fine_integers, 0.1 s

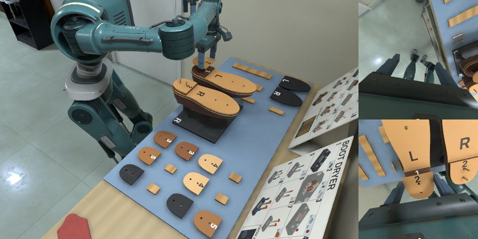R 444 -63 218, 0 0 -100, -56 -83 0, 75. L 378 230 279, 1 1 -100, 30 -95 0, 92. Base. Camera 348 -972 786, -1 72 -70, 100 1 0
44441,-6283,21829,-29984,9265,-53,7543,37765,22973,27947,-30994,-4715,-209,9218,0,0,0

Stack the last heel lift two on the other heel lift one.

44441,-6283,21329,-29987,9260,-53,6755,37760,22972,27947,-30989,-4715,-228,9218,4,3,0
